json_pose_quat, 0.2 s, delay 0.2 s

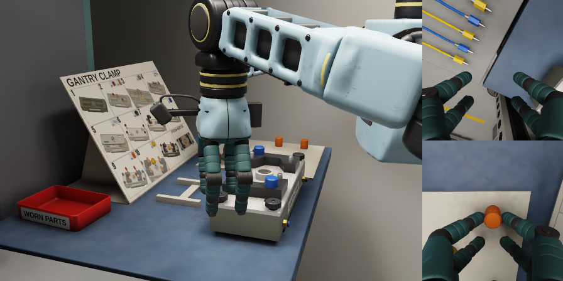R 448 -262 27, -1 -7 -100, 99 -12 0, 20, tips 19 -17 131, 19 19 131, -19 18 131, -19 -19 131. L 328 317 148, 0 0 -100, 34 -94 0, 52, tips 18 34 131, 19 -34 131, -19 -34 131, -19 34 131. Base. Camera 225 847 370, 21 -94 -26, -98 -22 0
{"right": {"position": [0.448, -0.262, 0.027], "rotation": [0.023, 0.746, 0.665, -0.024], "gripper": 0.020, "thumb": [0.019, -0.017, 0.131], "index": [0.019, 0.019, 0.131], "middle": [-0.019, 0.018, 0.131], "ring": [-0.019, -0.019, 0.131]}, "left": {"position": [0.328, 0.317, 0.148], "rotation": [0.001, 0.985, 0.171, 0.001], "gripper": 0.052, "thumb": [0.018, 0.034, 0.131], "index": [0.019, -0.034, 0.131], "middle": [-0.019, -0.034, 0.131], "ring": [-0.019, 0.034, 0.131]}, "base": [0.000, 0.000, 0.000]}

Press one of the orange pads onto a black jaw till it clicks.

{"right": {"position": [0.447, -0.258, 0.045], "gripper": 0.001, "thumb": [0.019, 0.006, 0.119], "index": [0.019, -0.017, 0.111], "middle": [-0.019, -0.015, 0.112], "ring": [-0.019, 0.014, 0.112]}, "left": {"rotation": [0.000, 0.985, 0.171, 0.000], "ring": [-0.019, 0.035, 0.131]}}
